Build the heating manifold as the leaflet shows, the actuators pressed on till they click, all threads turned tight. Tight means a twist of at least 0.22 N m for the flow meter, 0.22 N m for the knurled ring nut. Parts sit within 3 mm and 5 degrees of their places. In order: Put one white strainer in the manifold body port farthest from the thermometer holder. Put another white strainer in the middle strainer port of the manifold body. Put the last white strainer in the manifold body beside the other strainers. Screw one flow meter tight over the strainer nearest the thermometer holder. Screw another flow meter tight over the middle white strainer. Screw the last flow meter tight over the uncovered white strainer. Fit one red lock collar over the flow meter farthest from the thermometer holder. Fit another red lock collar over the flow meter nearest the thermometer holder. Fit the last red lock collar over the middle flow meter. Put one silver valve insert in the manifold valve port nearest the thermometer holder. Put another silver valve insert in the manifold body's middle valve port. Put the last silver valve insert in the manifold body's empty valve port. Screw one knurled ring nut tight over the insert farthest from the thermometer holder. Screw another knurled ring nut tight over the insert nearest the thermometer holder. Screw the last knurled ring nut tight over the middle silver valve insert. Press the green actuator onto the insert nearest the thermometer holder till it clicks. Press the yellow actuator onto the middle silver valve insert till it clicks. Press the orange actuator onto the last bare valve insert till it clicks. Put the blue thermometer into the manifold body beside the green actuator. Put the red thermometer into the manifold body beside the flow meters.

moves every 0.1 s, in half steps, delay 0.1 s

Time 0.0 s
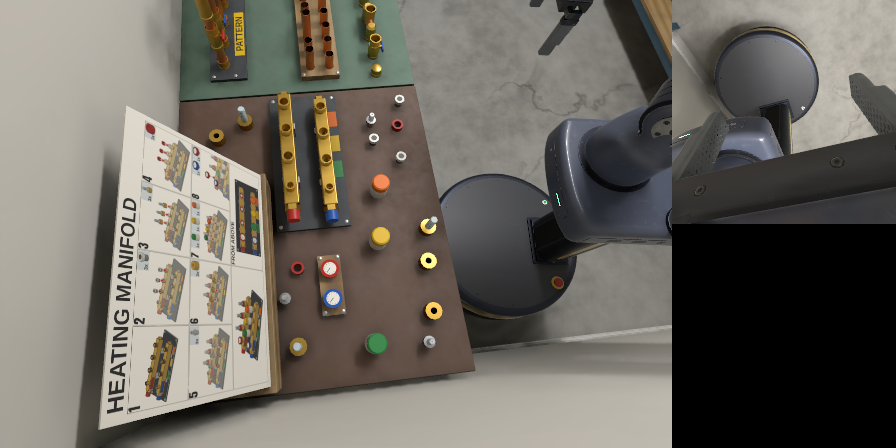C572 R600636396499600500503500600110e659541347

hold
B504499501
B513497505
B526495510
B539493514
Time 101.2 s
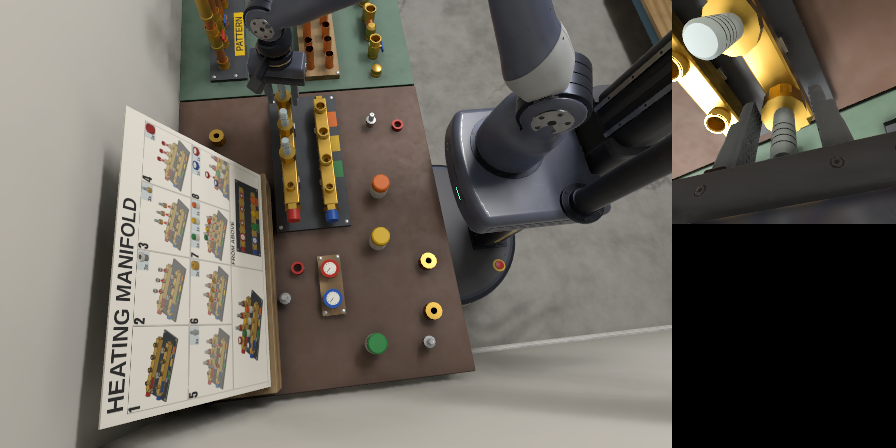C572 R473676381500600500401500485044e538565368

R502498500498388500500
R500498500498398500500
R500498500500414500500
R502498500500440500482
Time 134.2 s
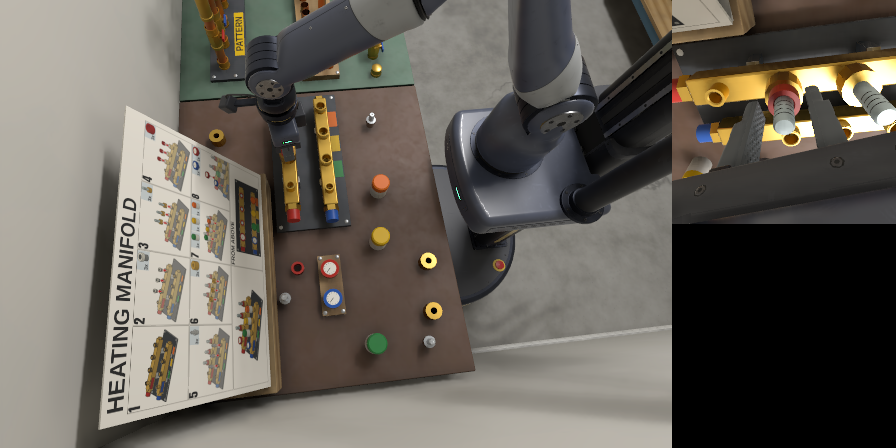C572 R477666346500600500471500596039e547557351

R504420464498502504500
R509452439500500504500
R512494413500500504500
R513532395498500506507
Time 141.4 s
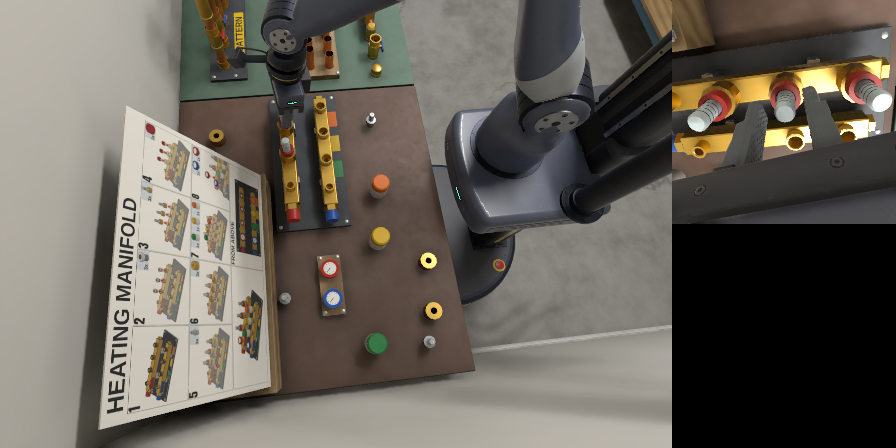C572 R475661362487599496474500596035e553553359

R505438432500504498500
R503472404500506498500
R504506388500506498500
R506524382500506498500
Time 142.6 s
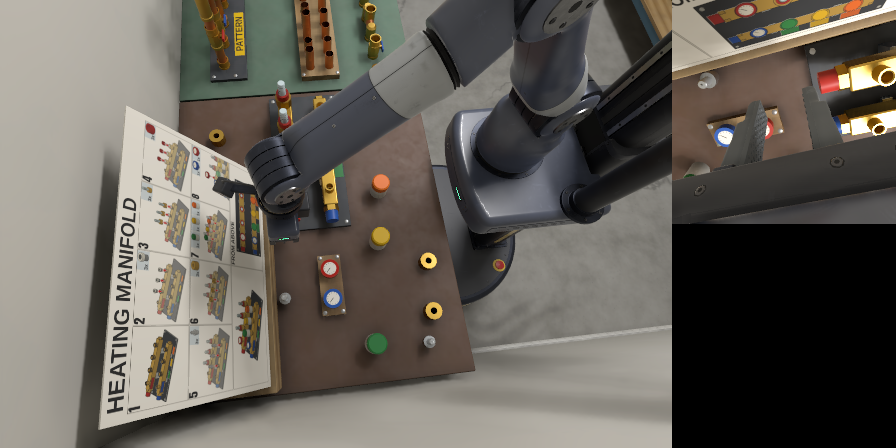C572 R478666294491600499485499599035e546563327

R505550396
R504556418500502498500
R503560444
R503548472498502500500
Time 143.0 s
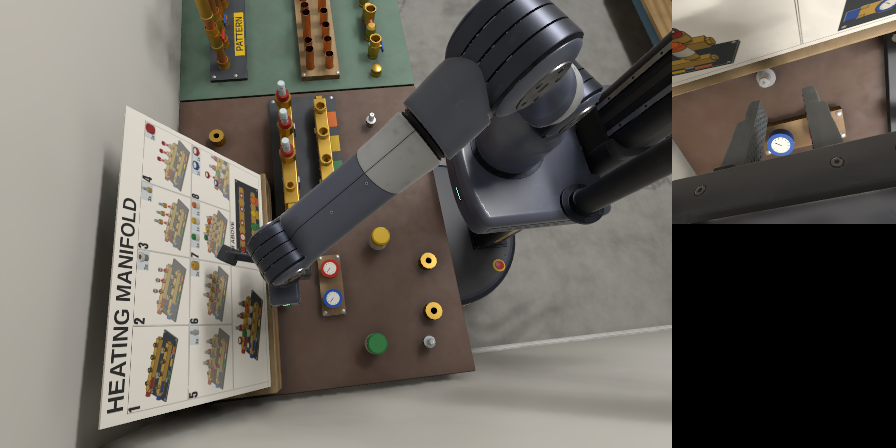C572 R479678274492600500488499599035e541574314

R501532490
R502512500
hold
R502498502
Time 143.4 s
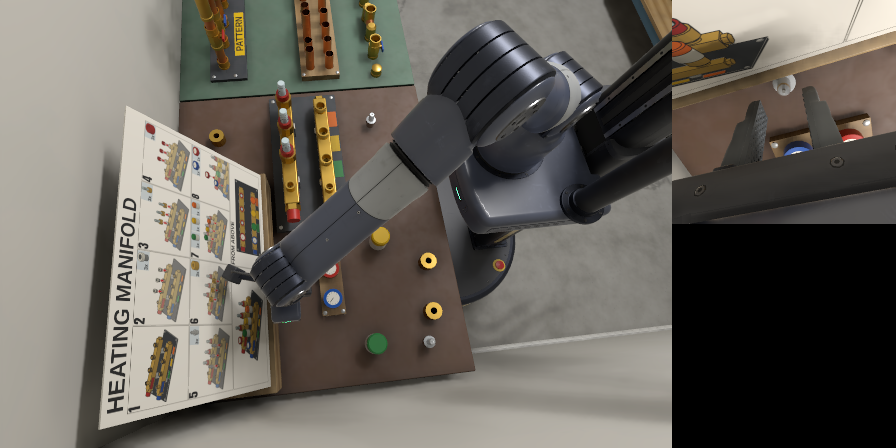C572 R479684271492600499489500599035e539576313

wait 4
R500498504
hold
hold
hold
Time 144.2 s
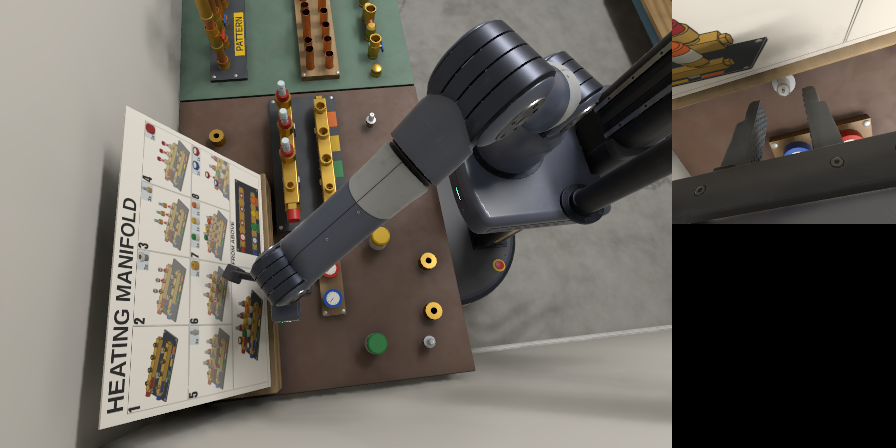C572 R479684271492600499489500599035e539576313

R500512502
R500528502
R500540504
R502542504
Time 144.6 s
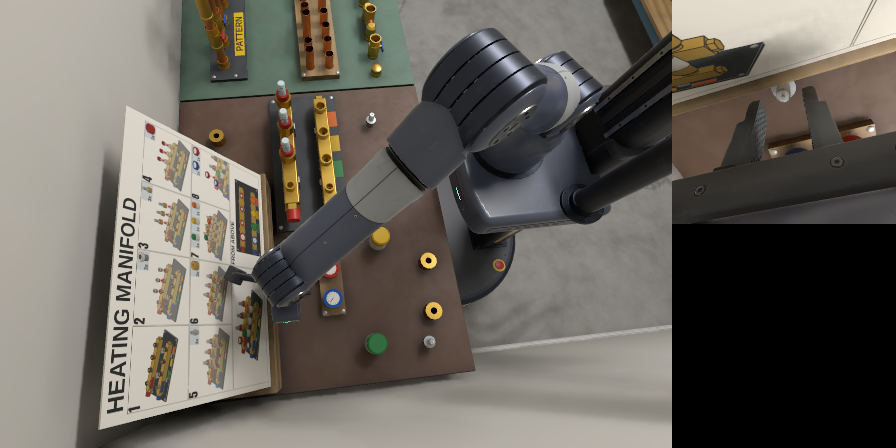C572 R479689271492600499489500599035e538579312

R502534502
R502520502500498502483
R500510502
R502506502
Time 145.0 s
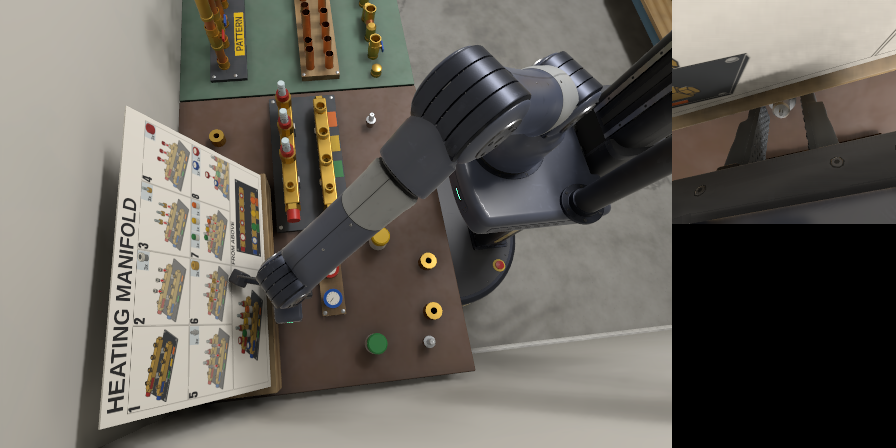C572 R479695271491600499488500599024e536582310

hold
R502502502
R502502502500502498494
hold
hold
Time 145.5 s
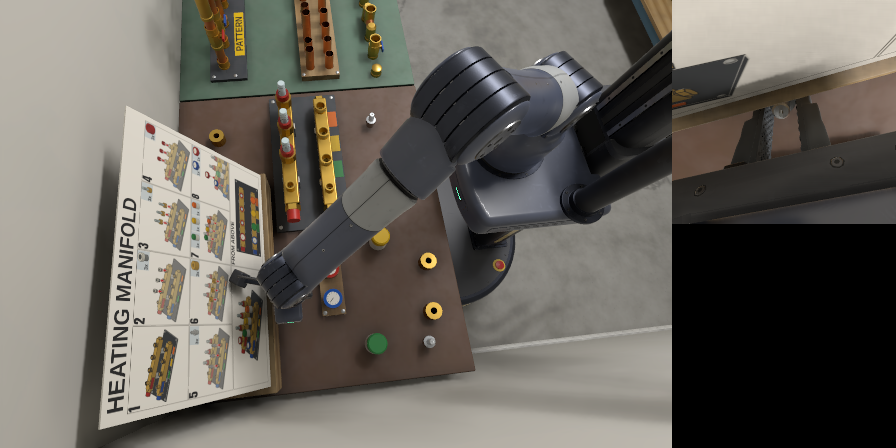C572 R479695271491600499489500599023e536582310

R502484502
R502464504
R503428512
R507406528
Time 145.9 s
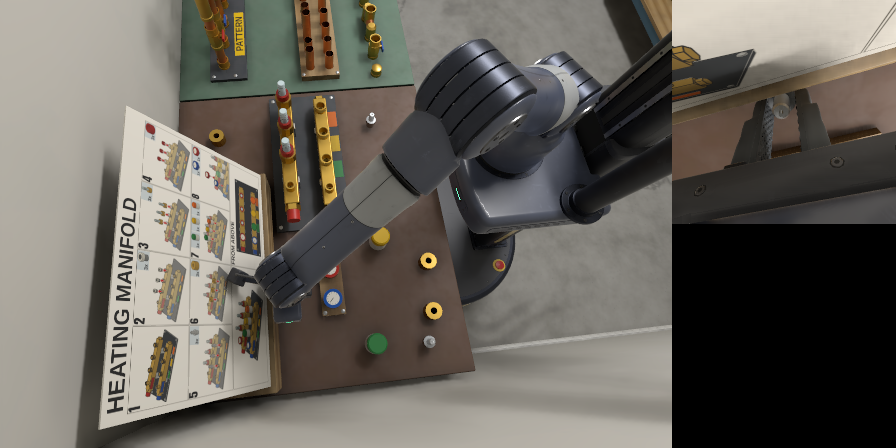C572 R479688272492600499489500599023e538578313

R517408557
R525432589500500500500
R530456609
R532476617
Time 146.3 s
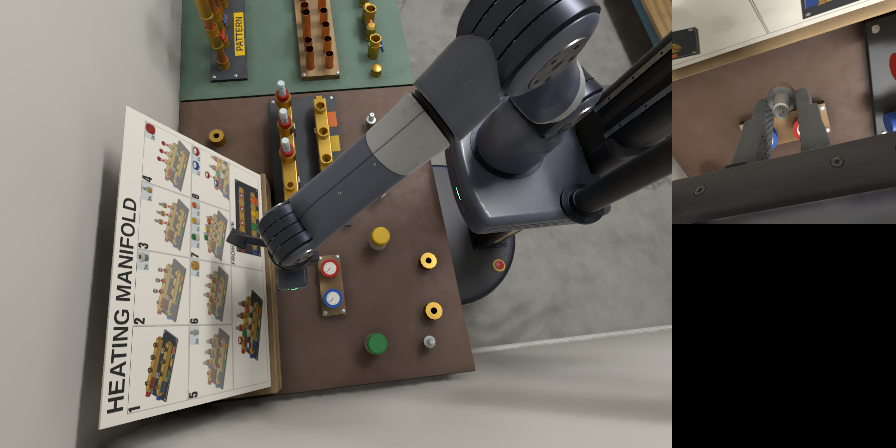C572 R483672289491600499489500599023e547563325

R532488621
R532490623
R534492622
R534492620
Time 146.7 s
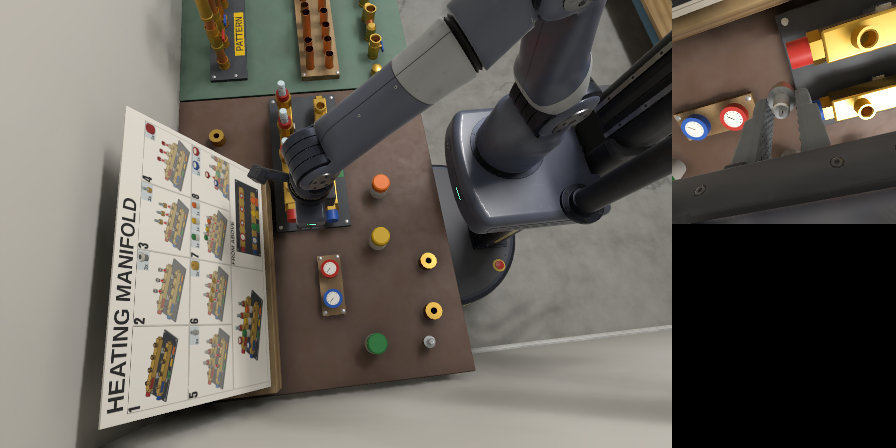C572 R490670316491600499489500599023e553555338

R532496619
R532500621
R527504607
R522506585
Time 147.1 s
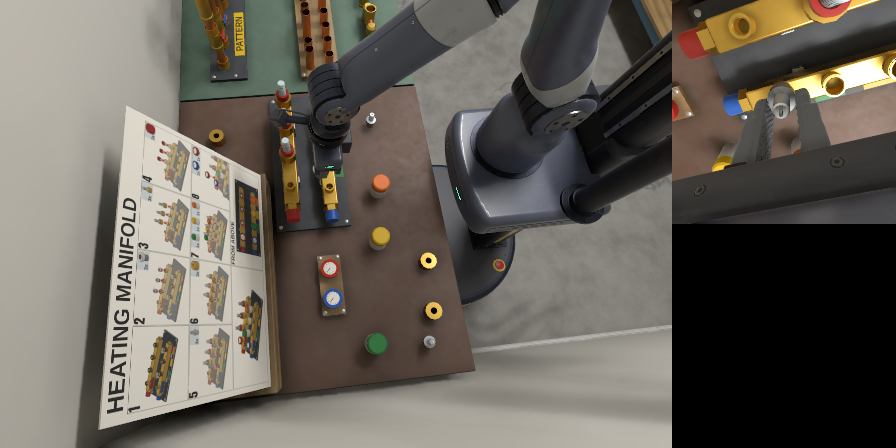C572 R496670340491600499489500599023e558550349

R517512557
R510514534
R503508514
R500502504
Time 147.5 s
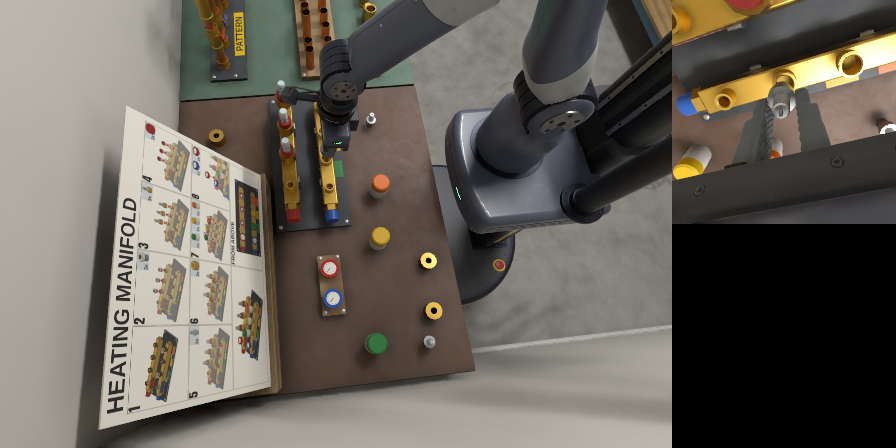C572 R499673349491600499489500599023e558550353

hold
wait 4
R500500498
hold
hold
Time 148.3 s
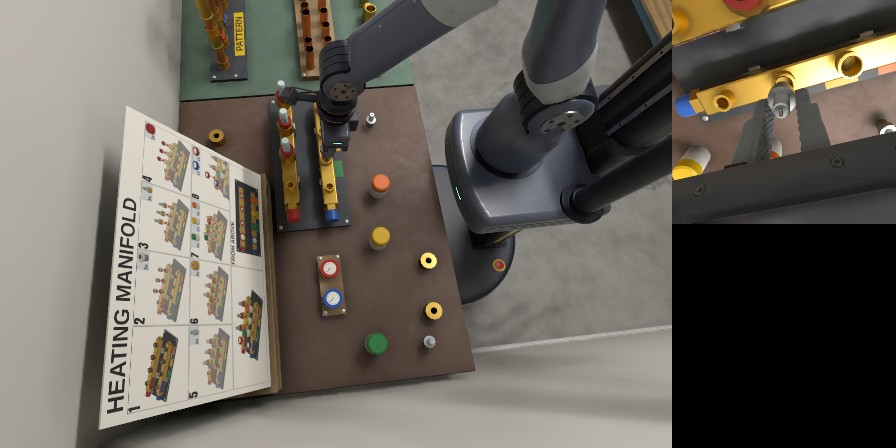C572 R498673349491600499489500599023e558550353

hold
R502514502
R504530502
R504532502
R502526502
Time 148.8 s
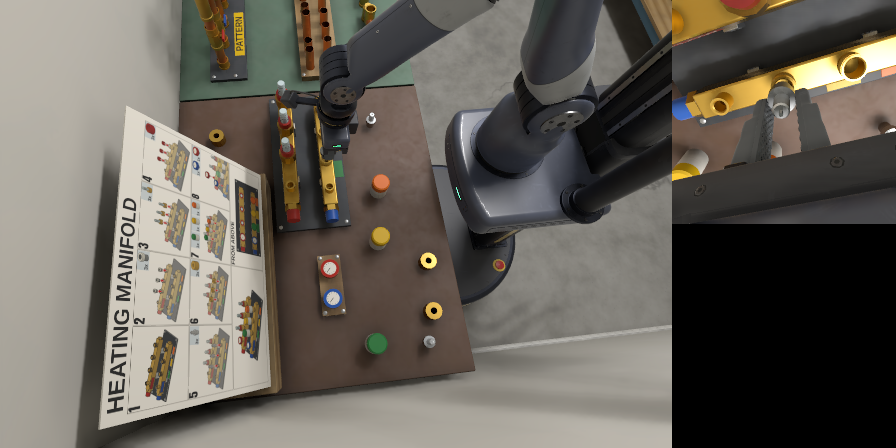C572 R499677349491600499489500599023e554552352

R502522502
R500522500
R500512500
R500504500
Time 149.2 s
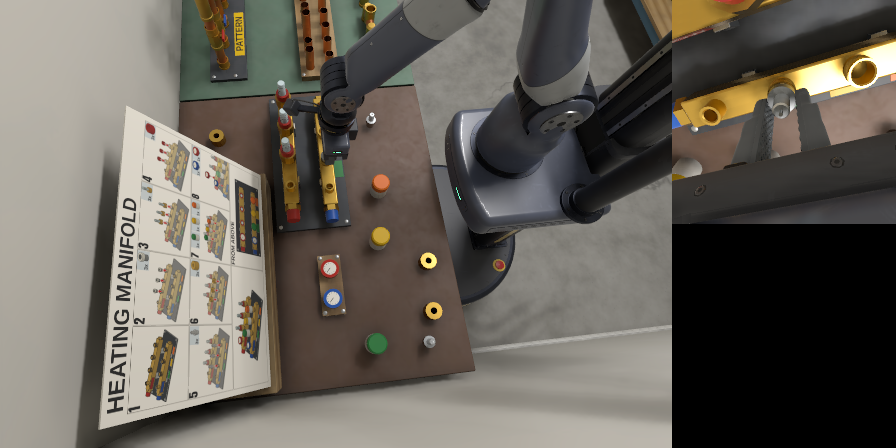C572 R499682349491600499489500599023e551554352

hold
hold
R500504500500498500512
hold
hold
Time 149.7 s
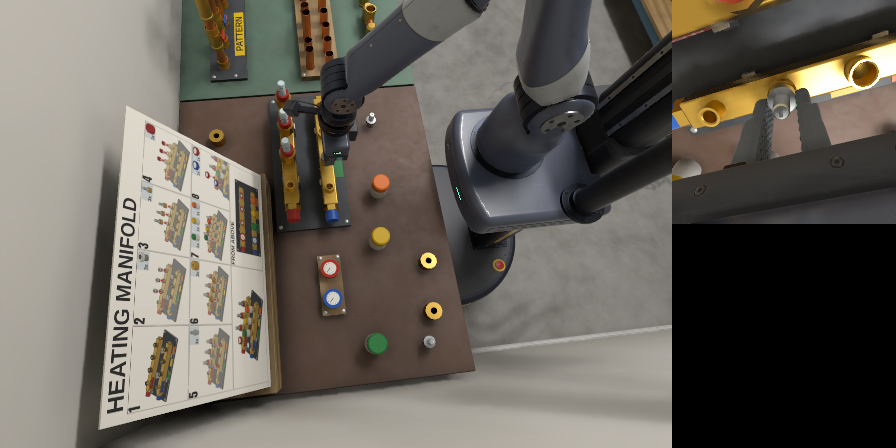C572 R499682349491600499488500599032e551554352

hold
hold
hold
R502482502
R502464500
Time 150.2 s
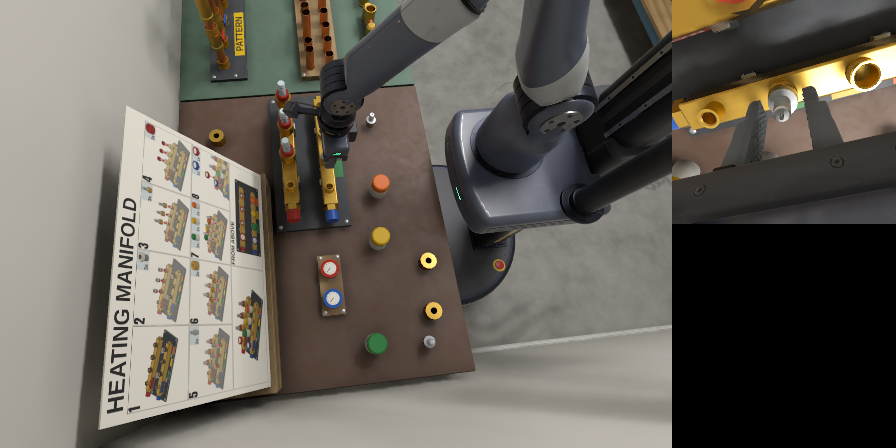C572 R499681349491600499488500599035e552554352

R507438490
R515422473
R531430446500498498500
R544456422500496498500
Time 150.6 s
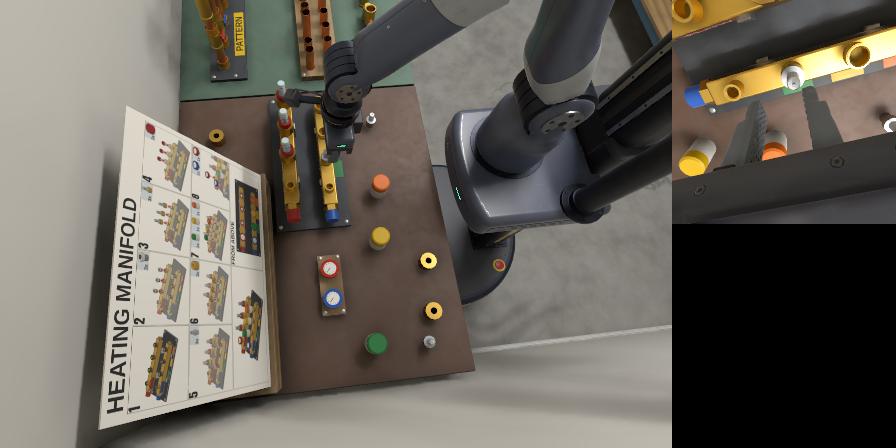C572 R502667342491600499488500599035e565547351

R553482405500496498500
R557498397500494496500
R557508399500494496500
R559510397500494496507
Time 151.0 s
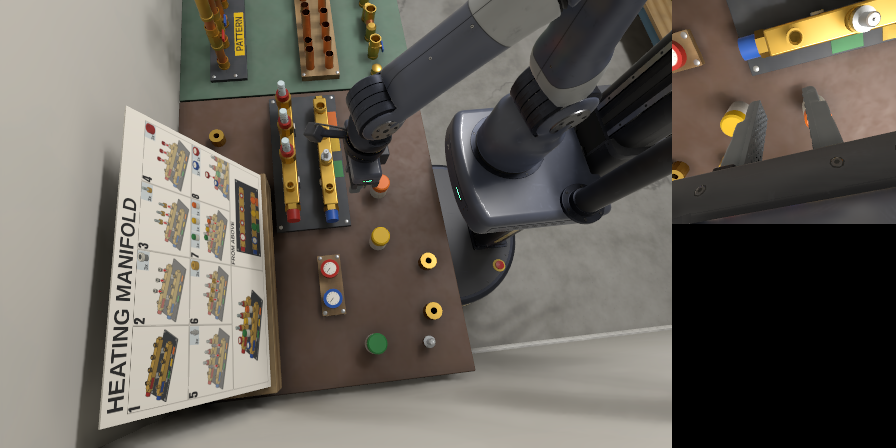C572 R514666321493600500484499599035e571546344

R559512397500494496500
R559514395500494496500
R557516397500494496500
R555516399500494496500
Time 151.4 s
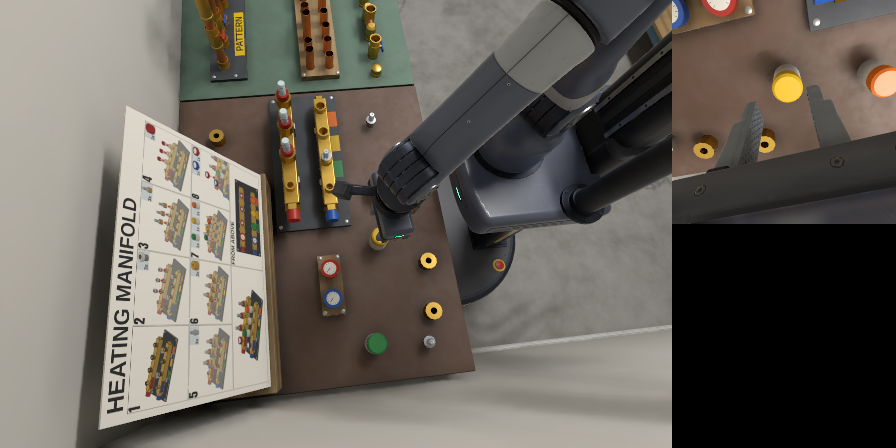C572 R527668299496600501479499598042e573547334

R557516395498494496500
R557518395498494496500
R557520397498494496500
R557522397498494496500
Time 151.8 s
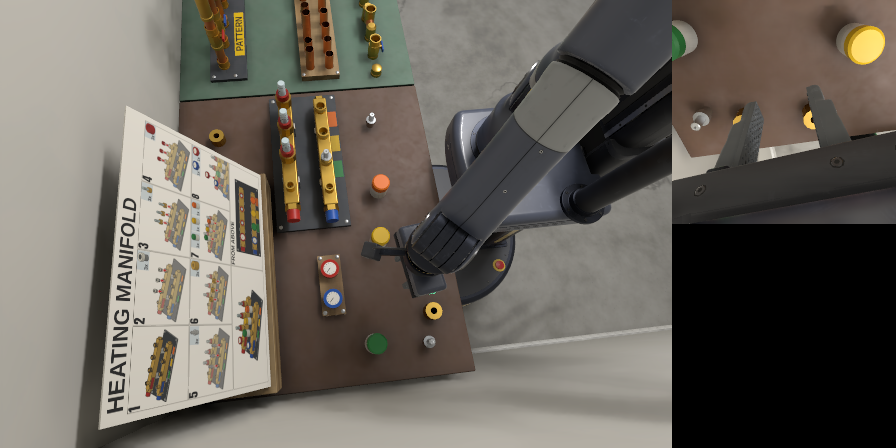C572 R539672276498600500475499597042e574551322

R555526399500494498500
R553530401500496498500
R544536418498498498500
R533540438
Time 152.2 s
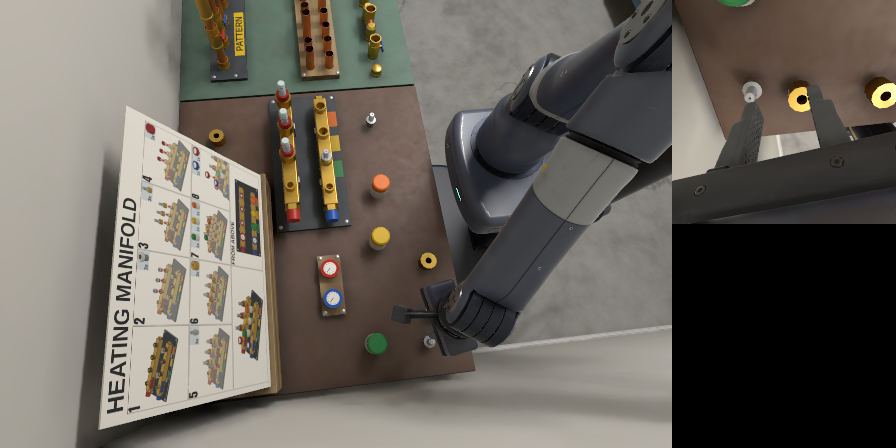C572 R550678255499600501472499596042e575558307

R518534465
R507526486
R502514498
hold
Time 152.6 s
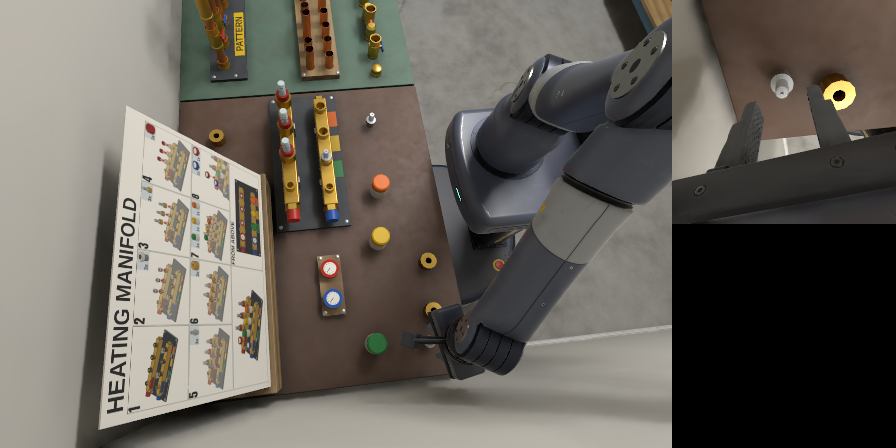C572 R553684250500600500472500596042e575562302

R502500502
hold
R500502502
R500514502
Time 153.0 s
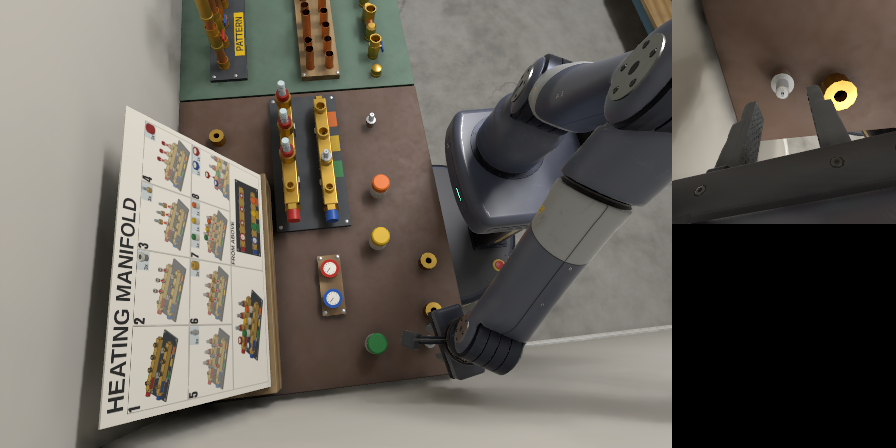C572 R553685250500600500472500596042e575562302

R500528500
R502538500
R502542500500498500500
R502532502
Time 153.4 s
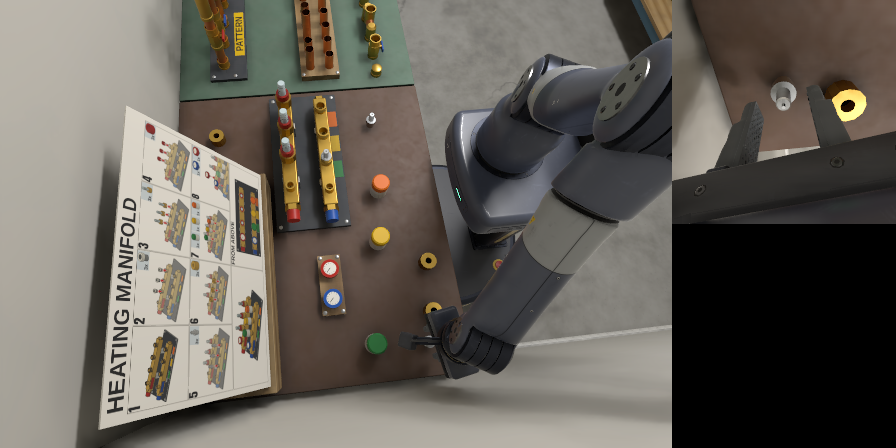C572 R553692250500600500471500596042e573566297

R500522502500500500475
R500510502
R500506502
R500502502
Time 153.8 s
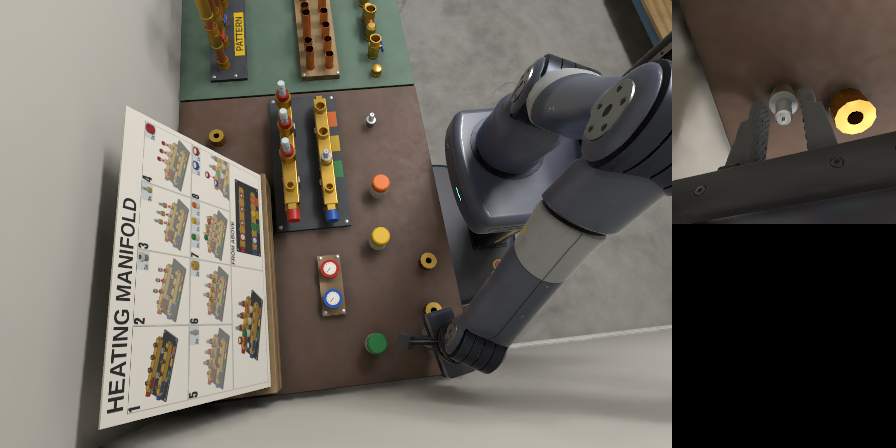C572 R553696250500600500471500596024e572568295

hold
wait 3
R500486502
R498466504
R493438518
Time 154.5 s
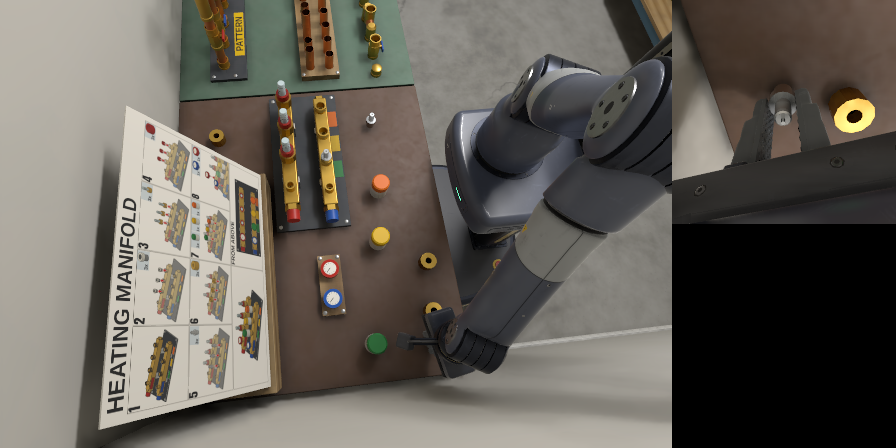C572 R553692250500600500471500596023e573566297

R484420537
R469428566
R457448590
R449466603
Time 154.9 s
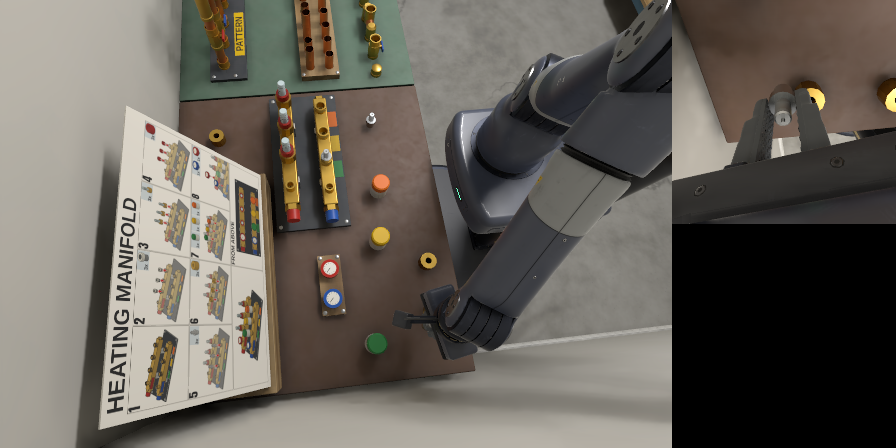C572 R547678263500600500471500596023e573556312

R447474607
R447480609
R448482611
R449484609
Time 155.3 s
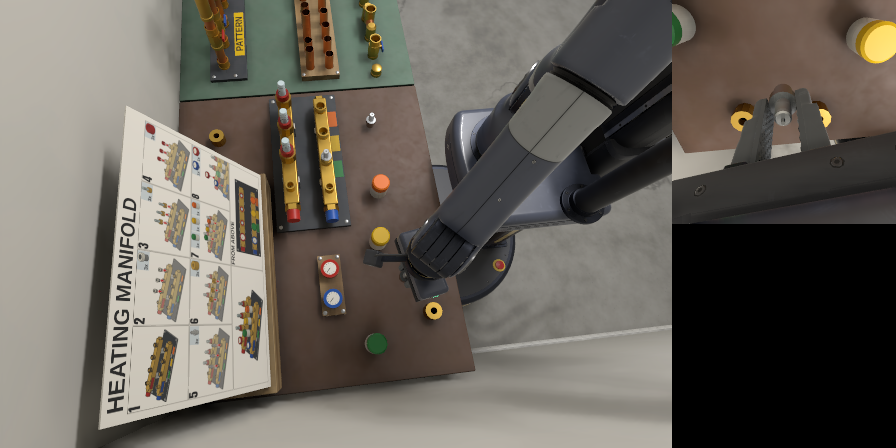C572 R535674286500600500471500596023e571550326

R449484609
R447486609
R447486609
R447488609500500500500
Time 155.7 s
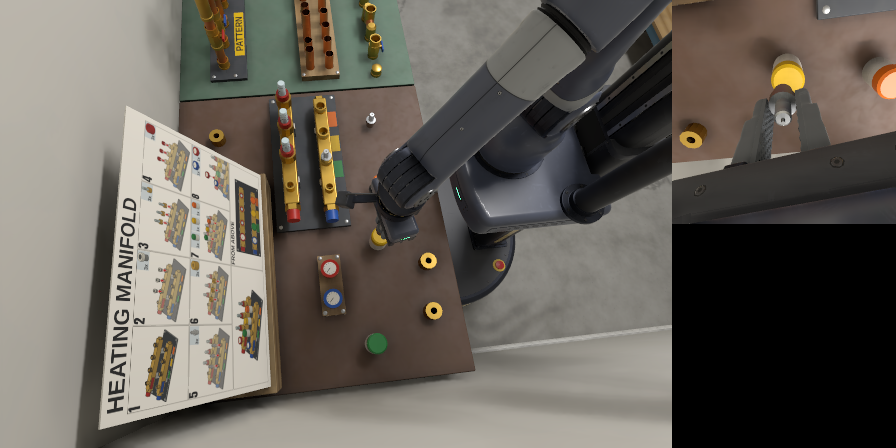C572 R524671309500600500471500596023e570547338

R447488609
R445488609
R445490609
R444492611
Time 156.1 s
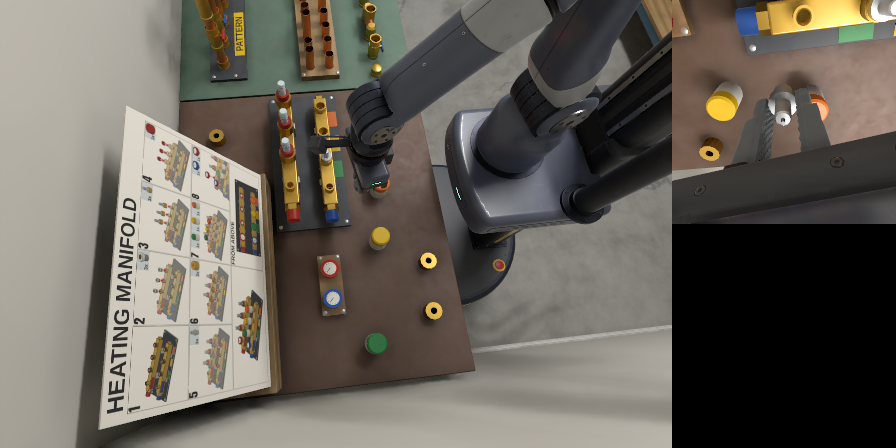C572 R512668333500600499471501596023e567547347

R445494609
R445496609
R449502605
R455514592
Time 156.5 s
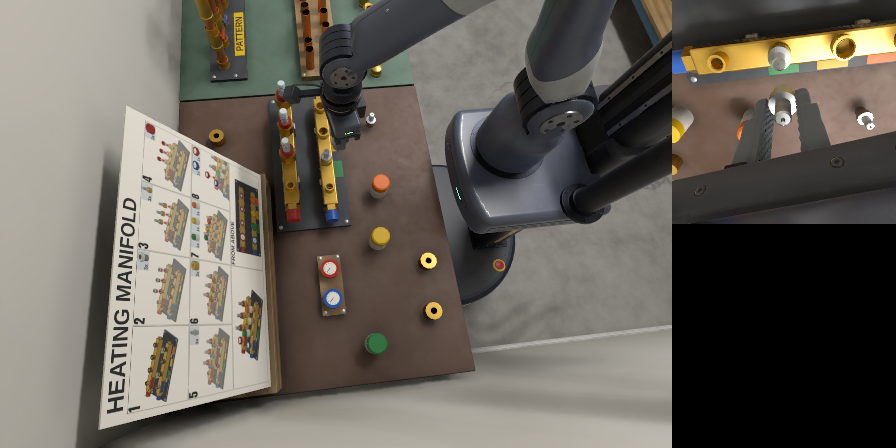C572 R501668356500600499471501596023e560549356

R465524570
R478528543
R489524519
R496514504
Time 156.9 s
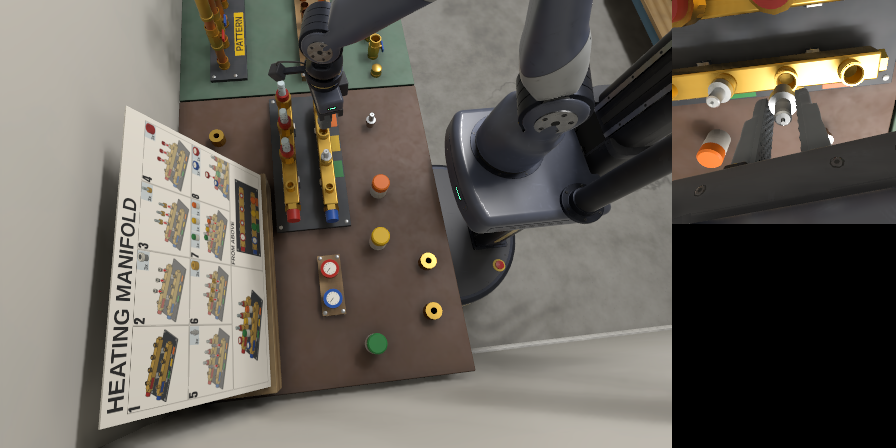C572 R495673366500600500471500596023e553553360

hold
hold
hold
R502516500
R504530502
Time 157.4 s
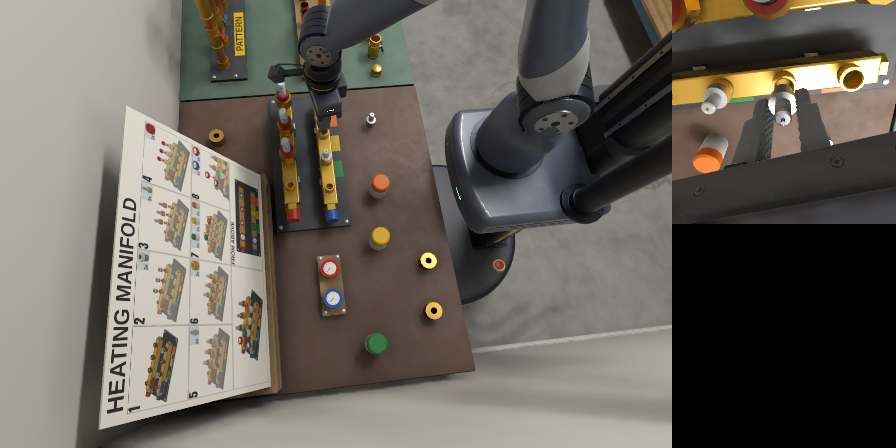C572 R495674366499600500471500596023e552554360

R504530502
R502524500
R500522500
R500522500
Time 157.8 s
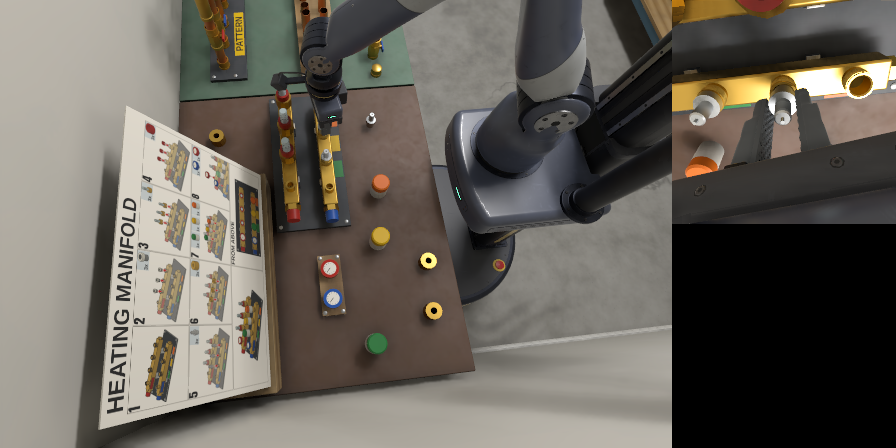C572 R496681366500600500471500596023e548556361

R500512500
hold
hold
R500506500500500500513
hold
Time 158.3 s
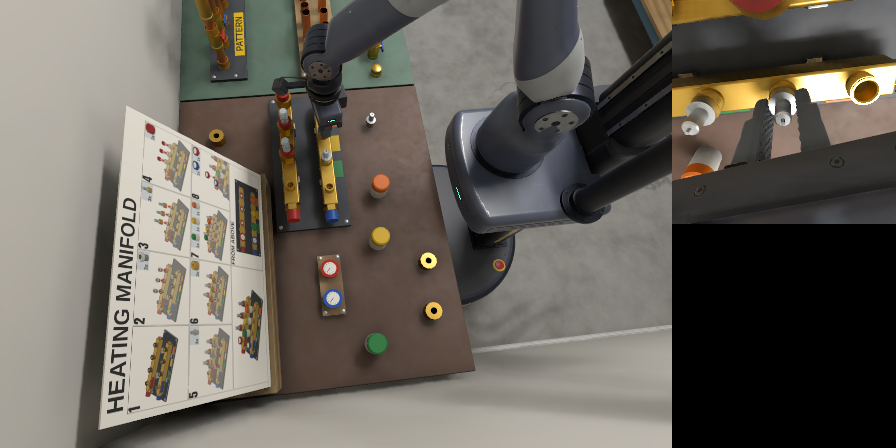C572 R496682366500600500471500596023e547557361

hold
R500498500
hold
hold
R502484502
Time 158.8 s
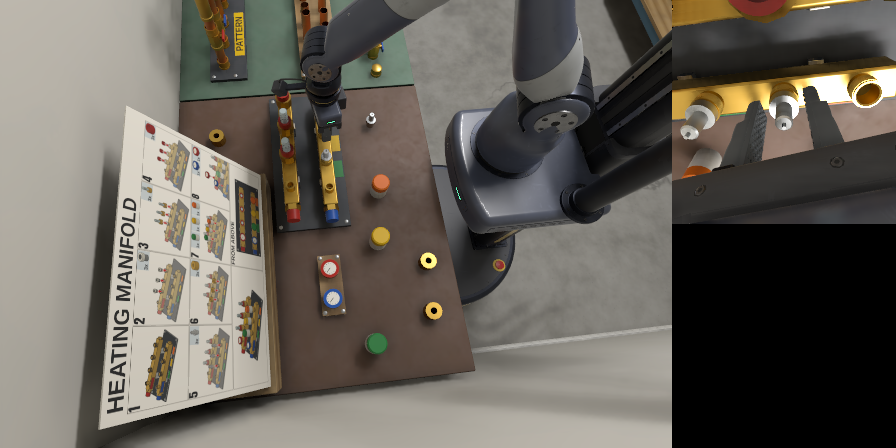C572 R496683366500600500471500596036e547557361

R508470504
R533472518500504500500
R564482535500510500500
R591492551500516500500
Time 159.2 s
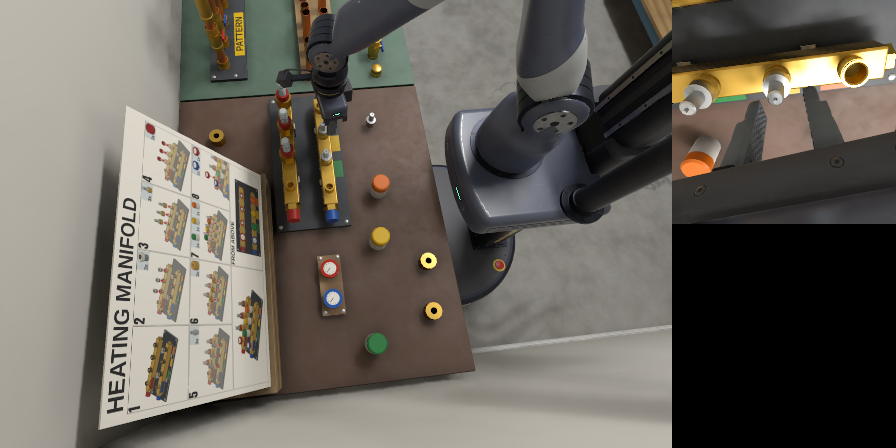C572 R502678370500600500475500597036e554553362

R605500559500518500507
R597514553500518498500
R578524542500514498500
R545530524500508500500
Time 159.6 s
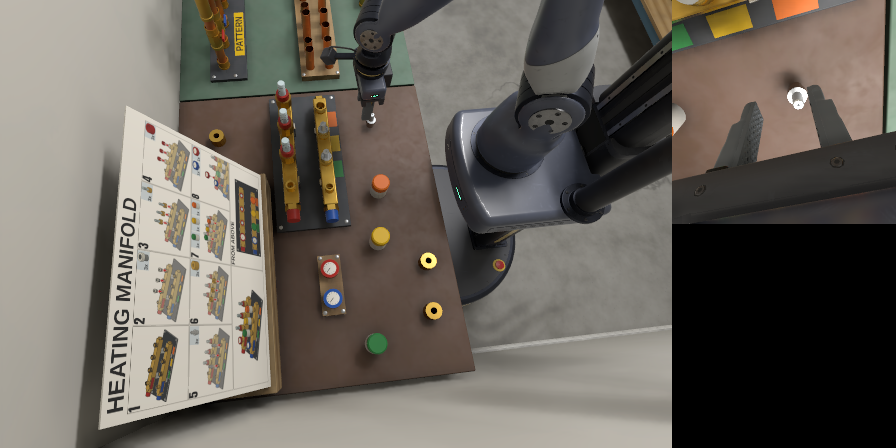C572 R522681381500600500487500599043e563549368

R518528509
R504518502
hold
hold
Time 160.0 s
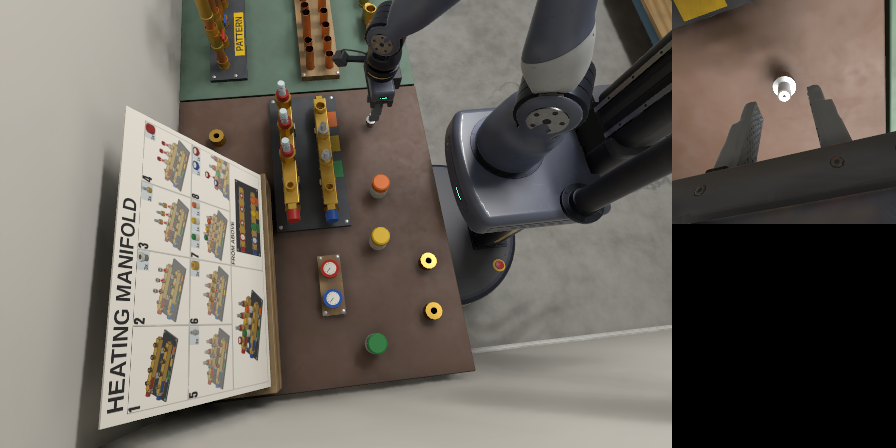C572 R525685383500600500488500599043e560551370

hold
R502514500
R502530500
R502540500
R502542500
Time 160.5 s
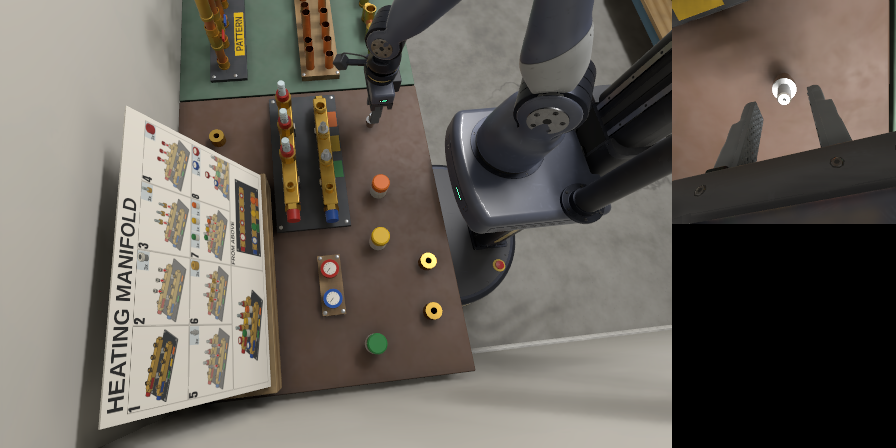C572 R525689383500600500488500599043e555554371

R502532500
R500520500500500500475
R500512500
R500508500
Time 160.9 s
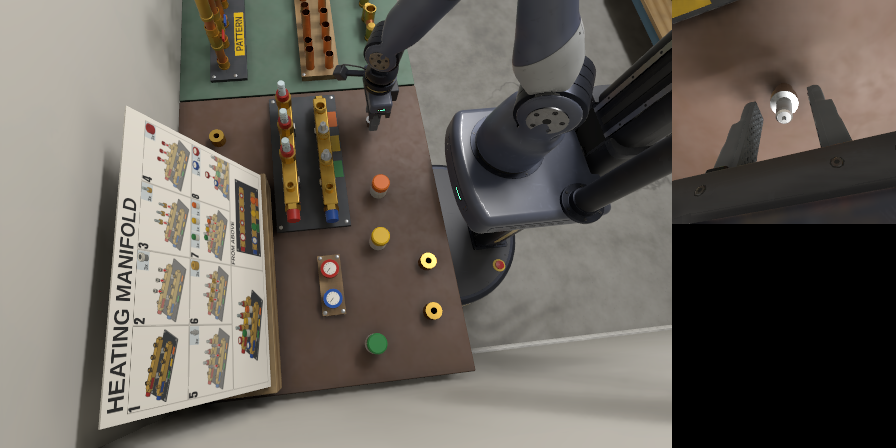C572 R525695382500600500488500599037e550557373

hold
hold
hold
R500500502500500500494
hold
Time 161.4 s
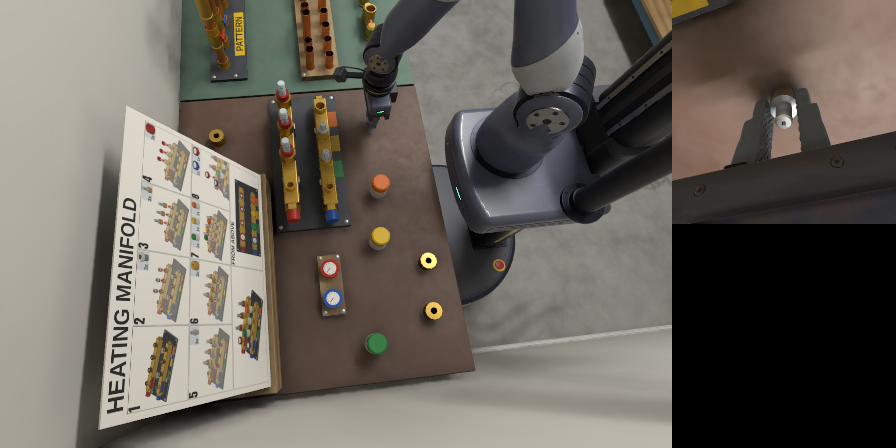C572 R525696382500600500488500599023e550557374

hold
R502500500
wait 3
R500486500
R500468500
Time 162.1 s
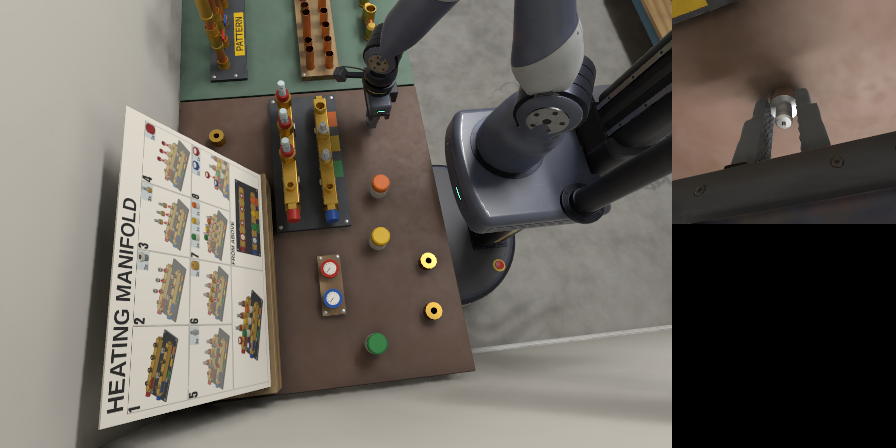C572 R525696383500600500488500599023e551557373

R494440500
R482422501
R454424502
R426440504
